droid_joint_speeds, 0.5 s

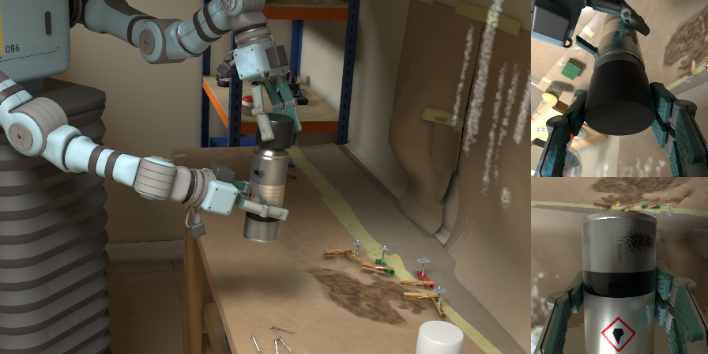R joints 50 -12 33 61 -49 -81, 621 77 260, 49 80 -35, -86 52 -1, 64. L joints 75 -14 48 -5 -99 14, 626 80 408, 40 -6 -91, -3 100 -8, 65. Torso joints 489. Camera 1269 -1003 785, -49 80 -35, 84 54 5

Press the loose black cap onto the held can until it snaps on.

[0.00, 0.00, 0.00, 0.00, 0.00, 0.00, 0.55, -0.14, -0.02, 0.10, -0.04, 0.04, -0.01, 0.54, 0.000]
